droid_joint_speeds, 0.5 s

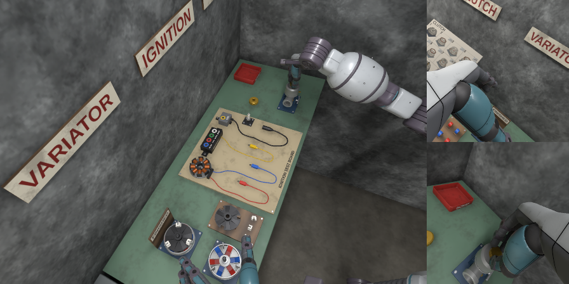R joints 0 46 32 106 14 -100 65, 424 -780 133, 1 1 -100, 8 -100 0, 16, tips 21 38 153, 34 75 155, 8 75 154. L joints 26 17 -25 137 5 -75 91, 597 5 315, 47 -75 -46, -86 -52 -3, 119, tips 21 13 152, 30 -130 154, 6 -130 154. Torso joints 554. Base. Camera 537 133 921, 17 -56 -81, -98 -20 -7

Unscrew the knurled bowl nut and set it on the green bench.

[0.00, -0.01, 0.00, -0.01, 0.00, 0.02, 0.00, 1.00, 0.006, 0.040, -0.020, -0.003, -0.019, -0.009, -0.001, -0.019, -0.010, 0.00, 0.00, -0.01, 0.00, -0.01, 0.00, 0.00, 0.00, 0.000, 0.000, 0.000, 0.000, 0.000, 0.000, 0.000, 0.000, 0.000, 0.000, 0.000, 0.000, 0.000]
